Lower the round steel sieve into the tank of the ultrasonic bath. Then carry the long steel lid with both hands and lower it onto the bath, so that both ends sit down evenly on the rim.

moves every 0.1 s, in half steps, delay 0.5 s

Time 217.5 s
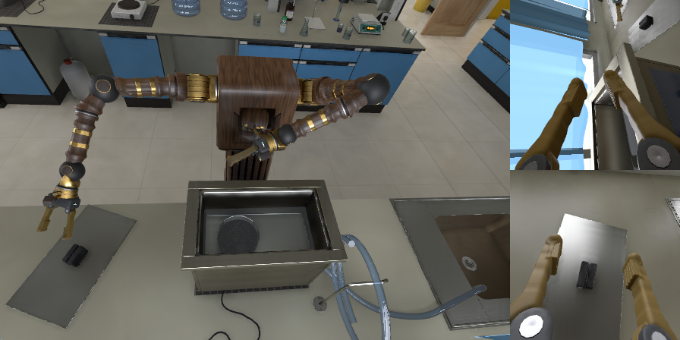C552 R353715338479558422404502527079e384642447 L495660383413517454491587549024e603606427

L432600559472514501500e411596434
L434612551480512500500e413606441
L439620544487508499500
L444622538492506500504
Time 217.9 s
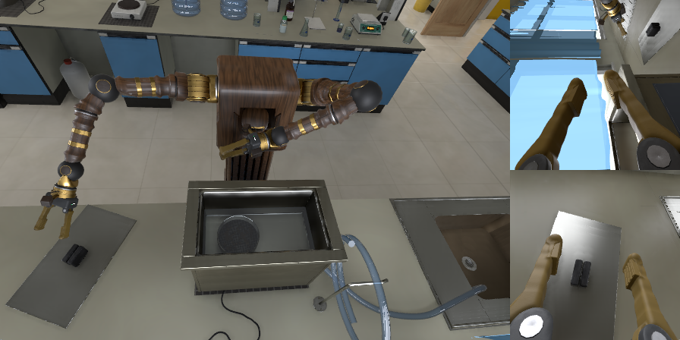C552 R351715338477559423404500528079e384641445 L487663393407507463497597526027e597610422

L445624536493504499500
L445626534494502500503
L444626535494502500500
L445626534494502500500e463648498
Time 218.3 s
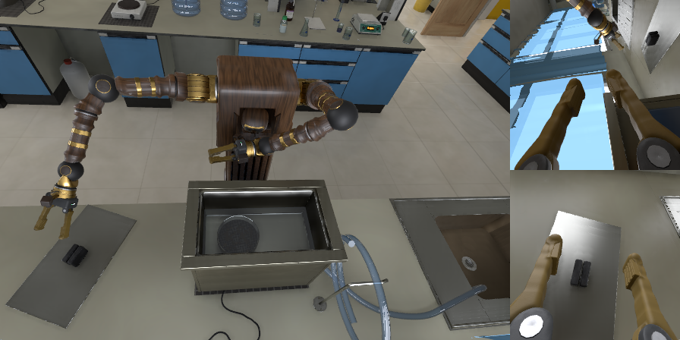C552 R351715338477559423404500528079e384641445 L476680401405502470499599510030e582622412

L445624534493504499500e485660507
L447624532494504497504e493660519
L450620532494504497500e493650530
L454610531496502499500e491634538
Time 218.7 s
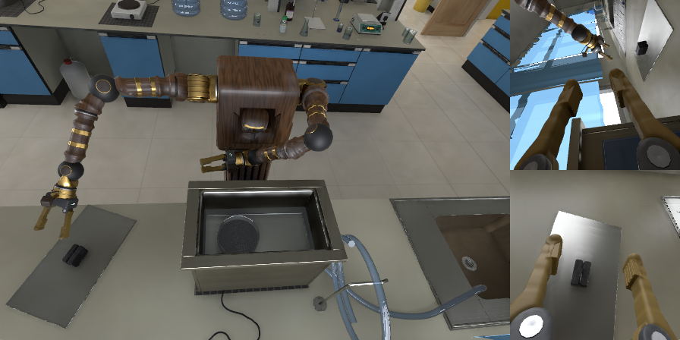C552 R351715338477559423404500528079e385641445 L467701407404501472499600506037e568642406

L464588523496502499500e498608537
L475564517e503580531
L487538510e506546520
hold
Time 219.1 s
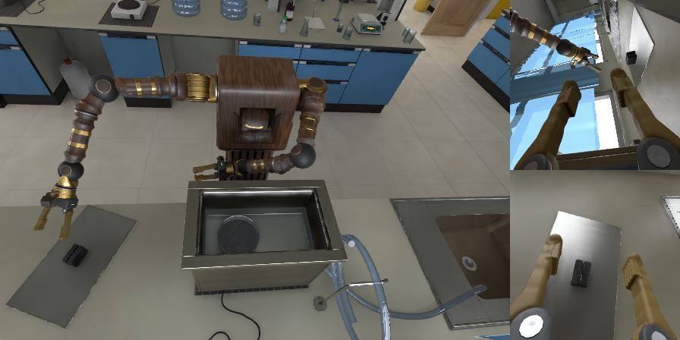C552 R351715338477559423404500528079e384640445 L457722411403500474499600502041e561668407

hold
hold
hold
hold
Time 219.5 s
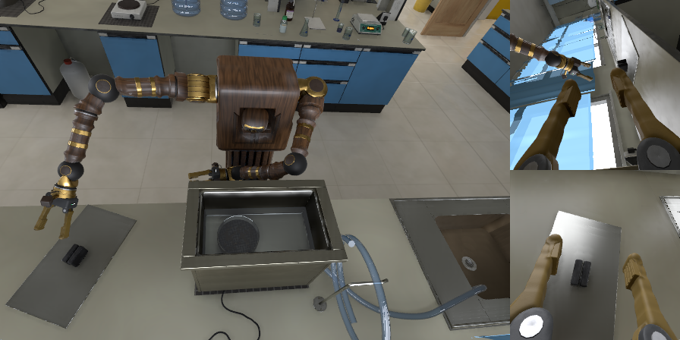C552 R351715338477559423404500528079e385641445 L451737415403499475499600500041e559688414

hold
R496490513
R497490514
hold
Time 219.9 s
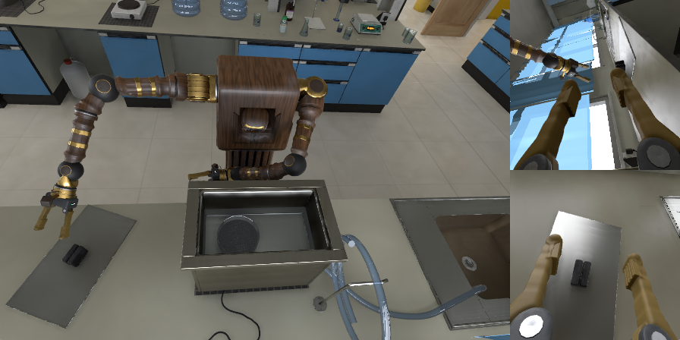C552 R351715338477559423404500528079e385641445 L451739415403500475500600500041e560691415

hold
hold
R499492510
R499498510e515512464 L499506504e503506497
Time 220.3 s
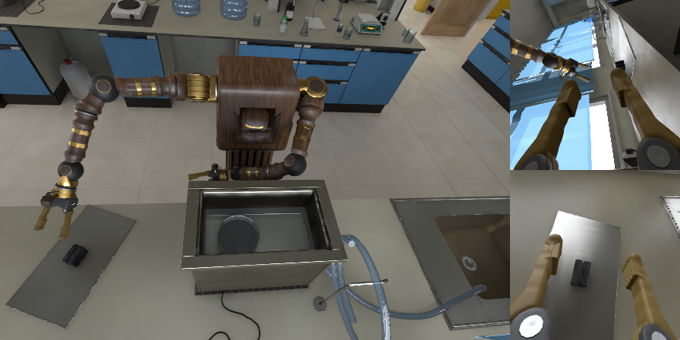C552 R351715338477559423404500528079e384641445 L451738415403500475500600500041e560691415

R497512511e515524464 L499518504e503520497
R497530511e515542464 L499536504e503536497
R497544511e516556463 L500552503e503550500
R497558511e513568463 L500566503e500560503
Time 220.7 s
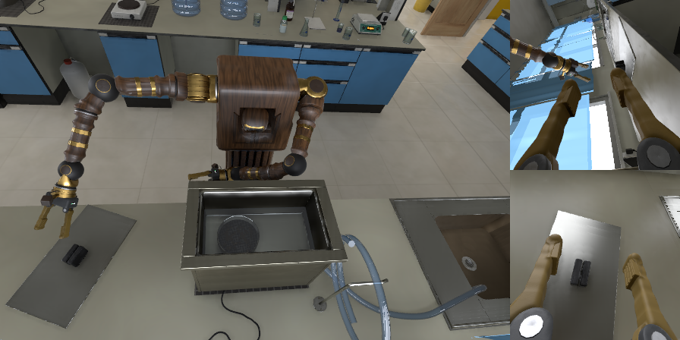C552 R351715339477559423404500528079e384640446 L451738415403500475500600500041e560691415

R497556511e515564462 L501562504e501558501
R496552510e515562462 L501558504e501556501
R497544509e516554463 L501550504e503548497
R499542510e516554463 L500550503e501550499
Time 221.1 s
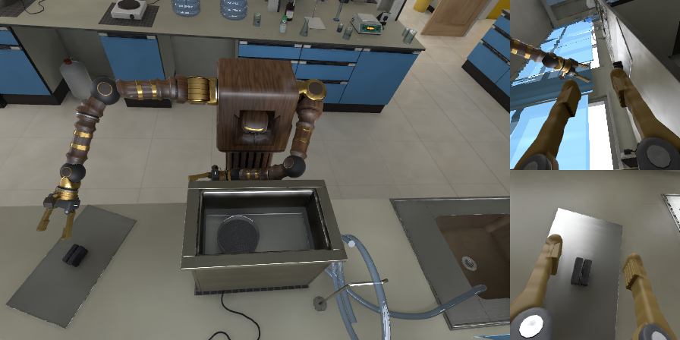C552 R351719339477559423404500528079e384644446 L451743415403500475500600500041e559694415

R499544510e515554464 L500550503e501550499
R499540510e516550463 L499548504e503548497
R499542510e516552463 L501550504e503550497
R499540510e518550464 L501546504e504548496
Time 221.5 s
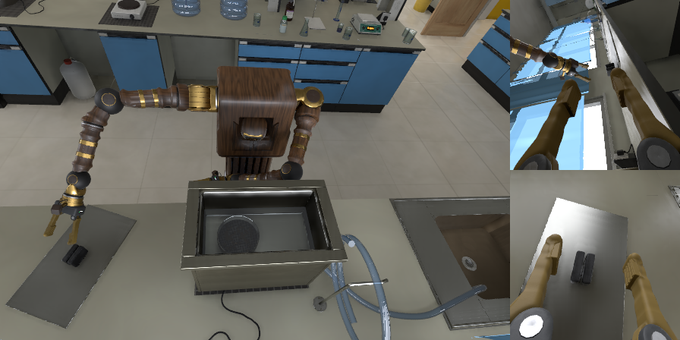C552 R351730339477559423404500528079e384654446 L451753415403500475500600500041e559704416

R497532509e518544464 L500538503e506542494
R497516509e518528464 L500522503e506526494
Re516514466
hold
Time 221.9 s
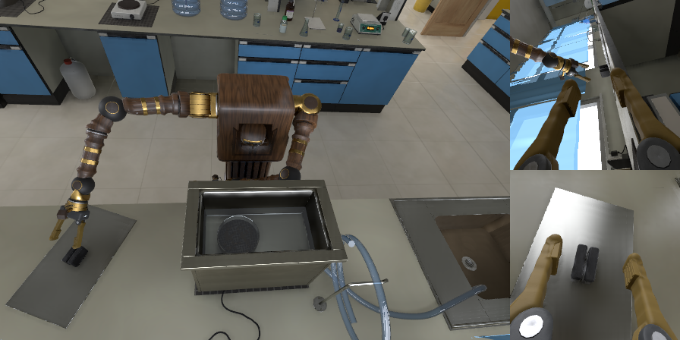C552 R351739339477559423404500528079e384663446 L451762415403500475500600500041e559713416

hold
hold
hold
hold
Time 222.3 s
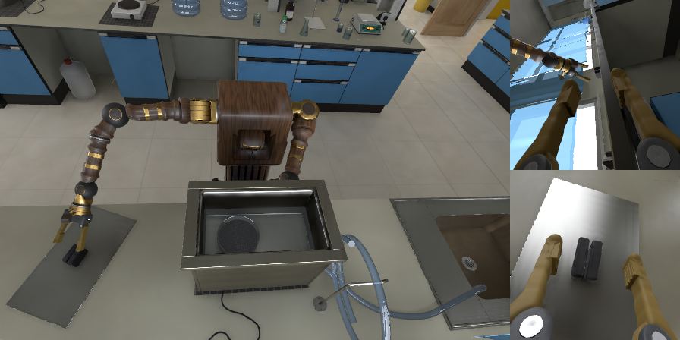C552 R351745339477559423404500528079e384671445 L451768415403500475500600500041e560720415

R497506500
R496522490500500500496
R494544480
R495556476500500500493
